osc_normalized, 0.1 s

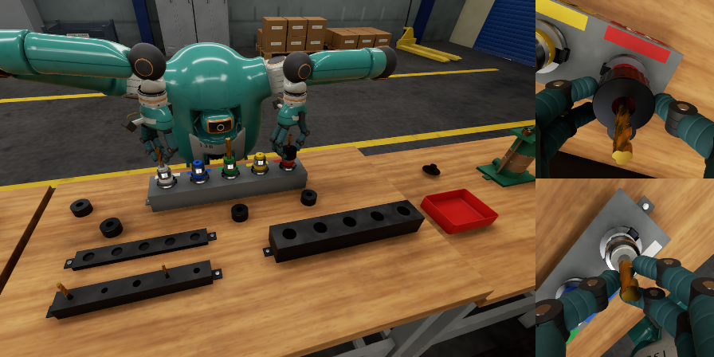R 348 -165 152, -3 -8 -100, -70 -71 8, 2, tips 0 -11 146, 12 14 148, -12 3 144. L 351 190 124, 1 0 -100, -32 95 -1, 42, tips 0 30 145, 12 -29 146, -12 -29 147. Base. Camera 969 -61 549, -74 22 -63, 26 96 3

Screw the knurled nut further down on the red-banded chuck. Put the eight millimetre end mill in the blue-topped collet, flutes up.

[0.000, -0.001, 0.011, 0.000, 0.000, 0.000, 0.75, 0.000, -0.035, 0.006, 0.000, 0.024, -0.001, 0.000, 0.038, 0.006, 0.001, 0.000, 0.004, 0.001, 0.000, 0.301, 0.18, 0.000, 0.015, 0.000, 0.000, -0.018, 0.000, 0.000, -0.030, 0.000, 0.000, 0.000, 0.000]
